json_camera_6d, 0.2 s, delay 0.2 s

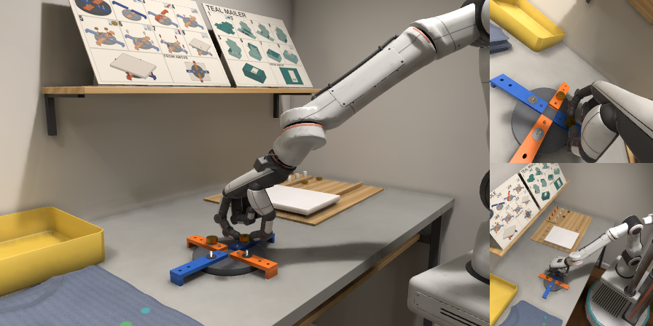R 2 176 902, 1 98 17, -74 -11 66, 3, tips 14 48 155, 34 83 157, 9 63 99, -14 59 88, -31 58 79. Base. Camera 358, 0 -98 -18
{"arm": {"position": [0.002, 0.176, 0.902], "rotation": [-0.668, 0.133, -0.732, -0.744, -0.111, 0.658], "gripper": 0.003, "thumb": [0.014, 0.048, 0.155], "index": [0.034, 0.083, 0.157], "middle": [0.009, 0.063, 0.099], "ring": [-0.014, 0.059, 0.088], "little": [-0.031, 0.058, 0.079]}, "base": [0.000, 0.000, 0.000]}

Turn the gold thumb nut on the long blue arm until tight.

{"arm": {"position": [0.003, 0.177, 0.901], "rotation": [-0.668, 0.134, -0.732, -0.744, -0.111, 0.659], "gripper": 0.000, "thumb": [0.026, 0.051, 0.153], "index": [0.027, 0.080, 0.154], "middle": [0.009, 0.063, 0.099], "ring": [-0.014, 0.059, 0.088], "little": [-0.031, 0.058, 0.079]}, "base": [0.000, 0.000, 0.000]}
